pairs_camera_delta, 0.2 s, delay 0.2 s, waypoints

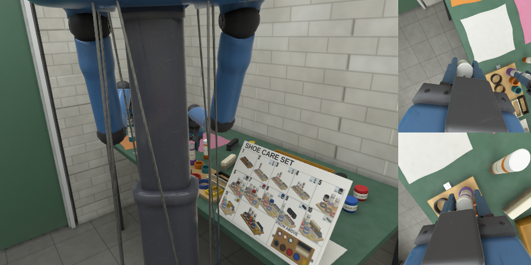R -40 83 1506, -8 80 59, 94 -13 31, 46. L -339 -38 1455, -1 70 72, 100 -5 7, 35. Base. Camera 680, -3 -94 -33

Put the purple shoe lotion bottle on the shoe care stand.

R: position x=+0 y=-2 z=-1 rotation rx=+0.3 ry=+0.0 rz=-0.1 grip=+5 | L: position x=+0 y=+0 z=+0 grip=-35 | base forward=+0 left=-1 turn_left=+0.0
